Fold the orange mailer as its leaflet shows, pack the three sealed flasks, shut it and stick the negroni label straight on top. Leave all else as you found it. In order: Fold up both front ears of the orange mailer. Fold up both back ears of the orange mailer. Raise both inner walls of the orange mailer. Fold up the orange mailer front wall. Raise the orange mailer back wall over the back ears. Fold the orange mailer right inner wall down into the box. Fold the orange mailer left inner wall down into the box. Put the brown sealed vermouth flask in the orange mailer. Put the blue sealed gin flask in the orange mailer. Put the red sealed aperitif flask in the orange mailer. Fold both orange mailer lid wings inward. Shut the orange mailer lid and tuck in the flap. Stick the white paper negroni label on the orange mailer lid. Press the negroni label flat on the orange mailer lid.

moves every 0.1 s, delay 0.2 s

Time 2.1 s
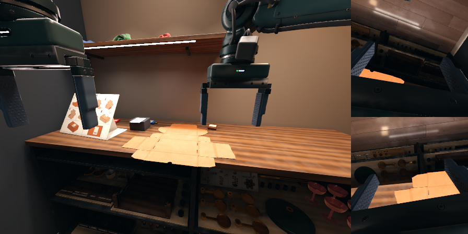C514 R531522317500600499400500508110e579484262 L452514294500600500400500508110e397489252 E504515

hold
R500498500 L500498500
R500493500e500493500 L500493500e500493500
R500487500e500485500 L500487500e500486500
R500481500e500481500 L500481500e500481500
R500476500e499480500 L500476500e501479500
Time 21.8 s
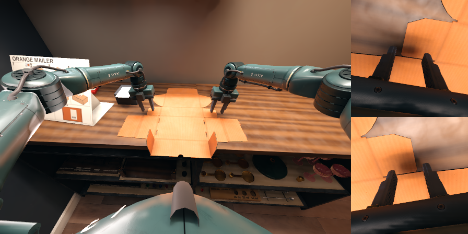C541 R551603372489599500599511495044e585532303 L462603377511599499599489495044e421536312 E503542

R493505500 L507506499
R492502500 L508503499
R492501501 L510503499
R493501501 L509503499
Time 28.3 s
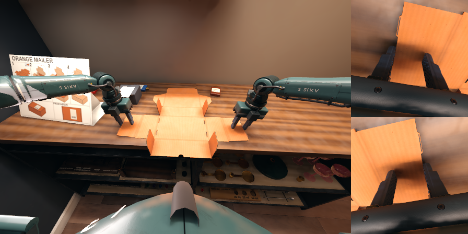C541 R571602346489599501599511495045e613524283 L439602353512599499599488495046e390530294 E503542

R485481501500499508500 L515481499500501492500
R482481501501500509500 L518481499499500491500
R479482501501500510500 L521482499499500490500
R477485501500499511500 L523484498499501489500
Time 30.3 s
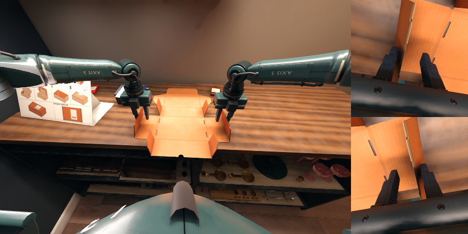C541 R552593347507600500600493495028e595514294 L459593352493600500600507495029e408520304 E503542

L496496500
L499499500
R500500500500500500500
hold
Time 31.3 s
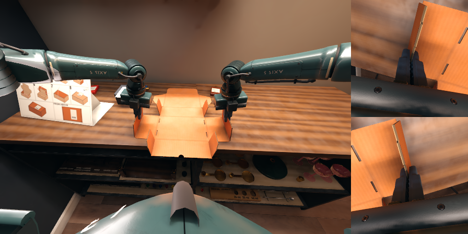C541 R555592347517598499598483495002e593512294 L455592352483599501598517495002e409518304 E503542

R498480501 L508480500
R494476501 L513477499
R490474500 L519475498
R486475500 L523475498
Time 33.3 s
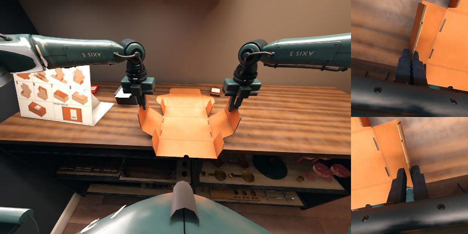C541 R557578347504600500600496495021e600509288 L464579352496600500600504495002e409515303 E503542

hold
R498493491500499500500
R493482474501497500500
R485482464501487500500
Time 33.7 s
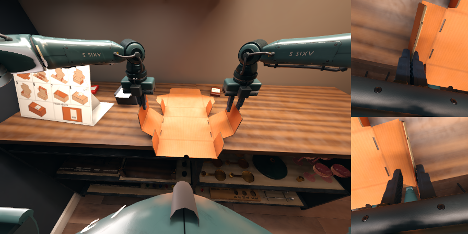C541 R557577345504600499600496496024e601508287 L464579351496600500600504495002e409515303 E503542

R477494465501473499500
R471506469501462499500e500497498
R468512472501458499500e498500502
R468515474502456499526e493502507
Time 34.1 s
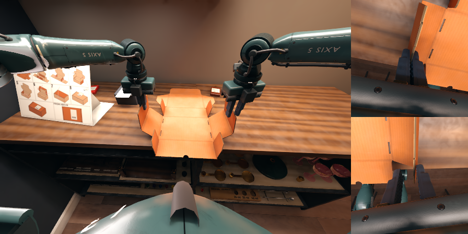C541 R548574331504600503595495532024e604505283 L464578352496600500600504494002e409515303 E503542

R467518475503456498500
R466520477506457497500
R465524481510458496500
R467529484515462494500 L500500500500499500500
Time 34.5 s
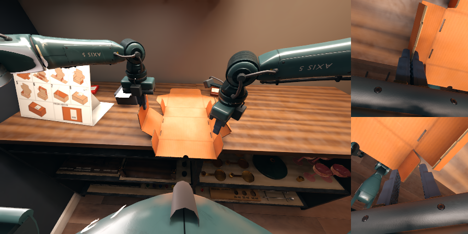C541 R533581320503599512554489583042e600506287 L464578352496600500600504494002e409515303 E503542

R469533485520467493500
R476532485522476495500
R487526487522489497500
R495516492517497500500e472509514
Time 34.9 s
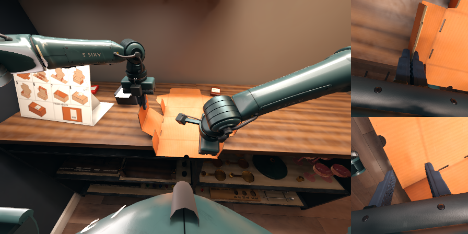C541 R521595312500592540506460592050e587508296 L464579351497600500600503495002e409515303 E503542

R497506497
hold
R500500501
hold
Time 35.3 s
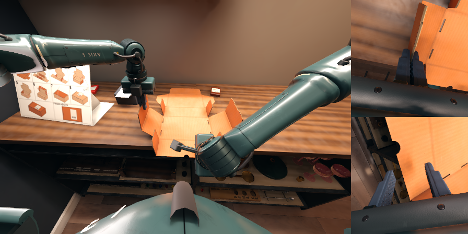C541 R519599310499585553504447585050e579510300 L464578352496600500600504495002e409515303 E503542

R500504503502500500500
R500511508505500499500
R500516512506500499500
R500517514507500500500
R500514511505500500500
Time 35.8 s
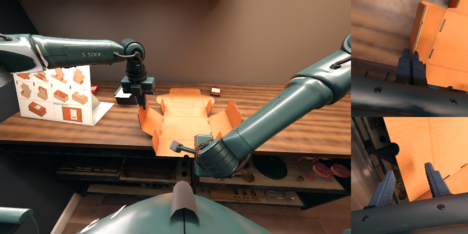C541 R519602313500582557504443582050e577514302 L464578352496600500600504495002e409515303 E503542

R500508508502500500500
R501501506501500500497
R500496504
R500492501500500500486
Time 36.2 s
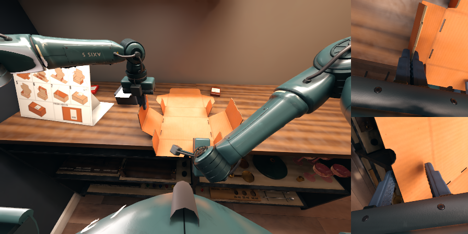C541 R519607317500579562504438579050e576518303 L464578351496600500600504495002e409515303 E503542

R500490498
R500488498500500500484e500488496
R500486499
R499484502500500500490
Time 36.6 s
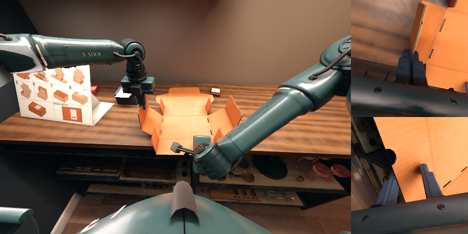C541 R519604317500579562503438579032e577515302 L464578352496600500600504496002e409515303 E503542

R499484505500500500490
R500485508499501500490
R500487509499501501492
R500490509496500501495
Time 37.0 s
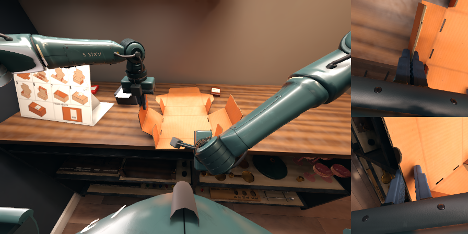C541 R519597318500579562503438579012e579509300 L464578352496600500600504496002e409515303 E503542

R501493508492500500500
R501495508487501500500
R501496508484501501500
R501496509482501501500
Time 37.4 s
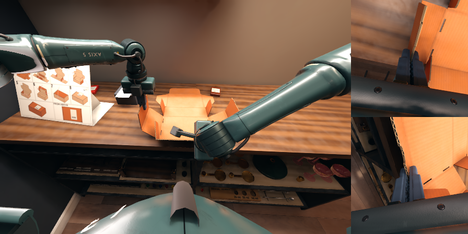C541 R519594322500584555503445584003e583506296 L464579352496600500600504496002e409515303 E503542

R501496509482501501500
R501497510482501501500
R501498510482501501500e501507503
R501499509483501501500e498509505
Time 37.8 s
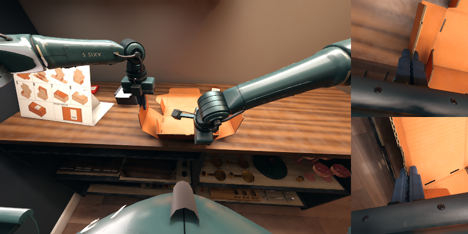C541 R519592325499595530504470595003e587507295 L464579352496600500600504496002e409515303 E503542

R501499508484501501500e497511506
R500501505488500501500 L500500499500501500522
R500505502
R500507500 L501492505500503500500
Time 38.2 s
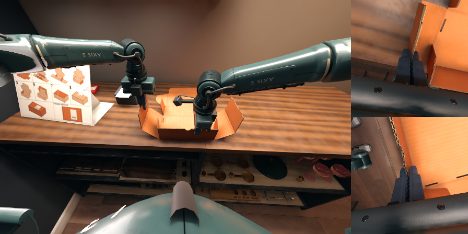C541 R520591329497600505504495600003e587511297 L464578352496600500600504496002e409515303 E503542

R500509500 L502479514500505500500
R500510500499501500500 L505478521500513499540
L509490523501524498540
R501509499 L512503522501533498540
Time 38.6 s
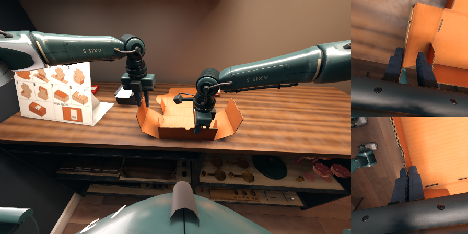C541 R519592330496600504504496600003e586512298 L465573356497600501599503490029e413514305 E503542

L514508522502537498540
L515511521502539498540
L515512521502540498540
L514512521502540498500
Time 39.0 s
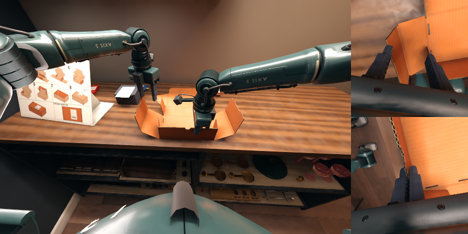C541 R519593330496600504504496600003e586513298 L470573365501600502582501443065e420519309 E503542

L515512520501540497500
L515513520501540497500
L515514520502540497500
L512521516502532498500
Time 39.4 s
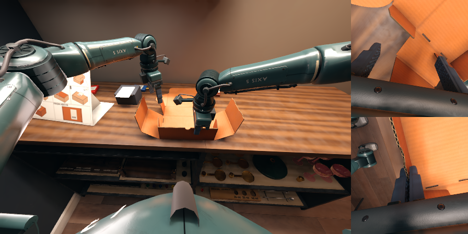C541 R519593330496600504504496600003e586512298 L477579373506600501535499406100e431526313 E503542

L506532509501519499500
L502536505501508500500
L500532502
L501522501
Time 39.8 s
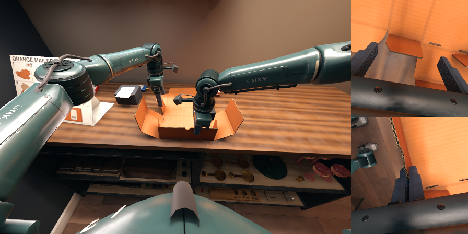C541 R519593330496600504504496600003e586512298 L481590379508600499496499400100e439534314 E503542

hold
L500502500
hold
hold
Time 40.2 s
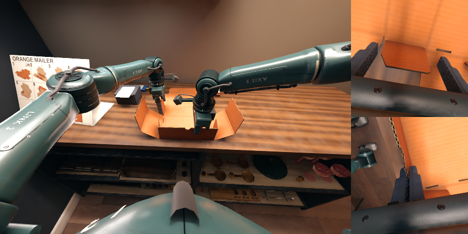C541 R519593330496600504504496600003e586513298 L481597379508600500495500400100e439537315 E503542

L500503497
L500506493500499500500
L500505492e489497499
L500501492e492494500
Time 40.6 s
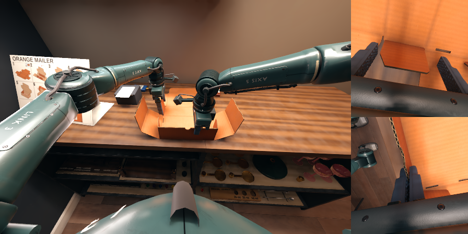C541 R519593330496600504504496600003e586513298 L481598378508600500496500400101e436537314 E503542

L501496493
L501491493
L501488491
L500486488
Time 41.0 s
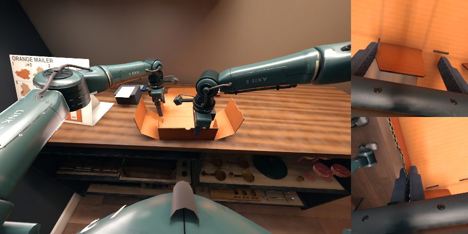C541 R520593329496600503504497600004e586513298 L481597375508600501496501400101e433534314 E503542

L500486484
L500486483
L500487484
L500489484499500500493
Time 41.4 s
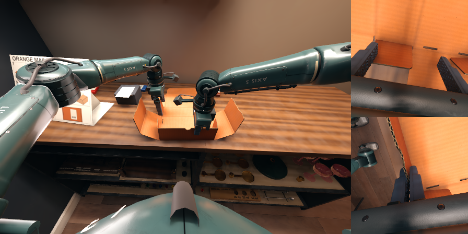C541 R519593330496600503504497600003e586513298 L481590369508600500496501400100e427529312 E503542

L501492483
L501495482500500500490
L500498482
L500500482
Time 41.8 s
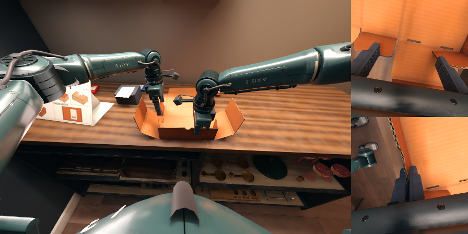C541 R519593330496600503504497600003e586513298 L481587362508600500496500400089e421526311 E503542

L500501484499500500500
L500502487498500500500
L500506490
L501507493
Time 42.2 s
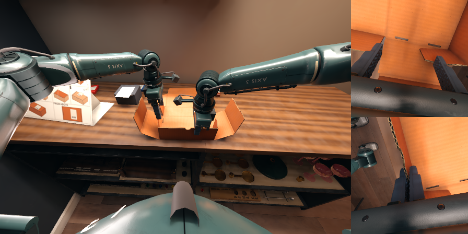C541 R519593330496600503504497600004e586513298 L481586355508600500497500400086e417525309 E503542

L501507495500500500500
hold
hold
L499496514500499500515
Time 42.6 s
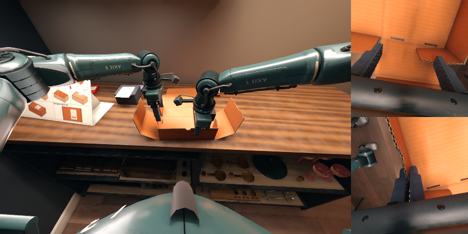C541 R520593329496600503504497600004e586513298 L481586353508600500497500400086e416525309 E503542

L498487530
R500504500 L497486545500498500500
R500505500 L497497550500497500500
L497515541
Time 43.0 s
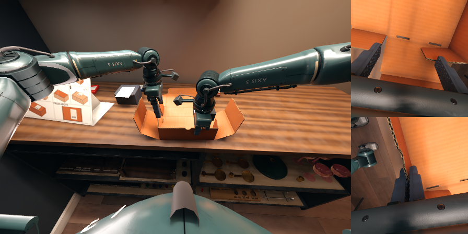C541 R520593330496600503504497600003e586513298 L480583362508600499498499400100e423525311 E503542

L498529529501499500500
R501505499 L499534516
L500530506
L499518501
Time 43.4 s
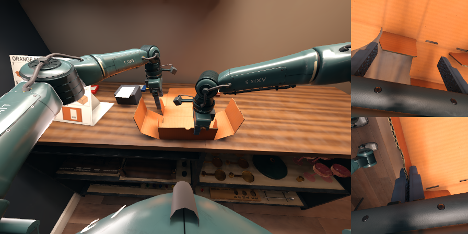C541 R519593330496600503504497600003e586513298 L479590377509600499501499400101e435533314 E503542

hold
L500501501
hold
hold
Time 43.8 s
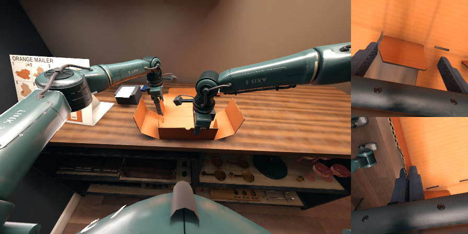C541 R519593330496600504504497600003e586513298 L479596377508600500500500400101e435535314 E503542

L503502498500501500500
L504504495500502500500
L501503494500501500500
L499501491499499500500
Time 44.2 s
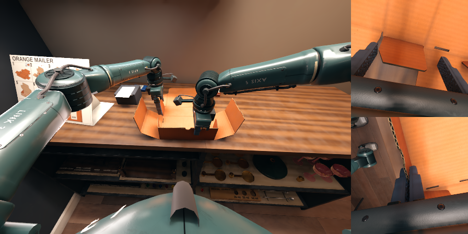C541 R519593330496600504504497600003e586513298 L480597377508600500499500400101e434535314 E503542

L498499490499498500500
L498496490
L499493489498499500500
L499492489
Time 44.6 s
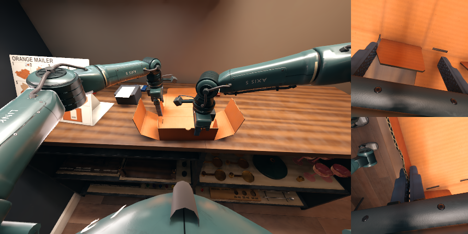C541 R520594329496600503504497600004e586513298 L479596374508600502501501400101e429534313 E503542

R500504501500501500490 L500490488
L500490487499500500500e490490497
L501493491e495490498
Le499496499
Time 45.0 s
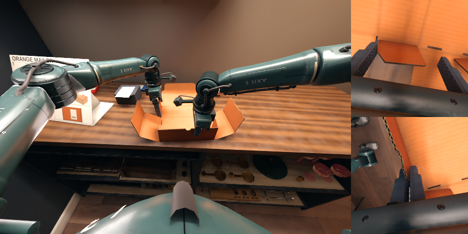C541 R520594329496600502502498600004e586513298 L479592370508600501502501400102e425530312 E503542

L501502497
hold
hold
hold
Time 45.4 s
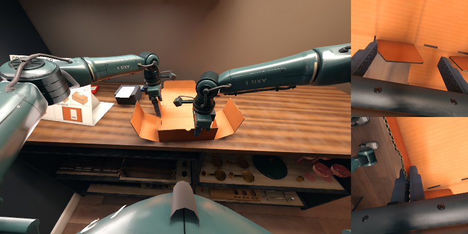C541 R520594329496600502502498600004e586513298 L478591369508600502503502400102e424529312 E503542

R500504502 L501500494498498500500
R500505502 L501498490498497500500
L501497488
L501497487
L501497486
